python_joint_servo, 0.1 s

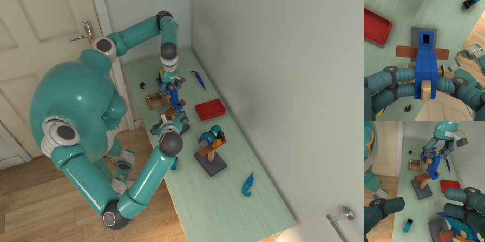R joints 69 53 -16 107 120 -88 34, 398 -74 396, -21 79 -58, 85 45 30, 49, tips 0 -34 131, 12 33 132, -12 33 132. L joints 87 70 -50 129 -78 100 -46, 360 181 274, 1 -1 -100, -59 -81 0, 20, tips 0 20 129, 12 -17 130, -12 -17 130. Torso joints 457. Base. Camera 554 -696 1249, -10 59 -80, 99 16 -1
right.servo_j([1.204, 0.925, -0.282, 1.874, 2.095, -1.535, 0.586])
right.gripper.move(0.049)
right.move_thumb(0.000, -0.034, 0.131)
right.move_index(0.012, 0.033, 0.132)
right.move_middle(-0.012, 0.033, 0.132)
left.servo_j([1.523, 1.218, -0.874, 2.249, -1.369, 1.742, -0.808])
left.gripper.move(0.020)
left.move_thumb(0.000, 0.020, 0.129)
left.move_index(0.012, -0.017, 0.130)
left.move_middle(-0.012, -0.017, 0.130)
torso.move(0.457)
base.move(0.000, 0.000, 0.000)

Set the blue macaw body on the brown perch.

right.servo_j([1.202, 0.925, -0.281, 1.875, 2.095, -1.535, 0.585])
right.gripper.move(0.050)
left.servo_j([1.508, 1.218, -0.878, 2.249, -1.379, 1.731, -0.812])
left.gripper.move(0.006)
left.move_thumb(0.000, 0.007, 0.123)
left.move_index(0.012, -0.006, 0.124)
left.move_middle(-0.012, -0.004, 0.124)
